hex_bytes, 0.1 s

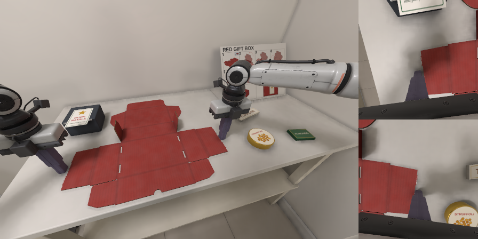R 175 398 386, 1 100 1, 97 -1 25, 0. L -381 398 240, -2 100 0, 97 2 26, 0. Base. Head -16 39. Camera 411, 0 63 78, 100 0 0

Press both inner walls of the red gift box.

8007E8802800800800FFF7FC8177F9800800800FFF800800800800800
